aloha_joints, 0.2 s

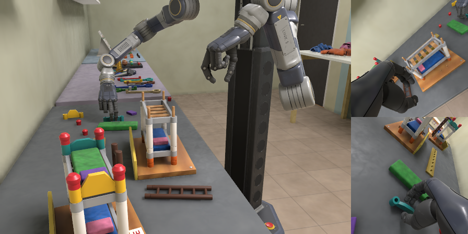R joints 88 68 -117 86 108 -46 -76, 383 -330 23, 0 0 -100, 50 87 0, 22, tips 15 28 124, 23 65 125, 6 65 125, -10 40 66, -21 39 59. L joints 57 34 -37 130 57 -115 -12, 364 218 262, 0 0 -100, -81 59 0, 25, tips 15 -27 124, 23 -67 126, 7 -67 125, -10 -40 66, -21 -39 59. Torso joints 579. Base. Camera 1021 748 426, -64 -70 -32, -73 68 -1
[0.989, 0.585, -0.644, 2.268, 0.994, -2.009, -0.202, 0.26, 0.015, -0.027, 0.124, 0.023, -0.067, 0.126, 0.007, -0.067, 0.125, -0.010, -0.040, 0.066, -0.021, -0.039, 0.059, 1.541, 1.193, -2.038, 1.501, 1.893, -0.812, -1.328, 0.23, 0.015, 0.028, 0.124, 0.023, 0.065, 0.125, 0.006, 0.065, 0.125, -0.010, 0.040, 0.066, -0.021, 0.039, 0.059, 0.579, 0.000, 0.000, 0.000]

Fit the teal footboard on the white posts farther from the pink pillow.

[0.989, 0.585, -0.644, 2.268, 0.994, -2.009, -0.202, 0.26, 0.015, -0.027, 0.124, 0.024, -0.068, 0.126, 0.007, -0.067, 0.125, -0.010, -0.040, 0.066, -0.021, -0.040, 0.059, 1.541, 1.194, -2.038, 1.503, 1.892, -0.810, -1.324, 0.13, 0.015, 0.034, 0.124, 0.023, 0.061, 0.125, 0.006, 0.060, 0.125, -0.010, 0.040, 0.067, -0.021, 0.040, 0.059, 0.579, 0.000, 0.000, 0.000]
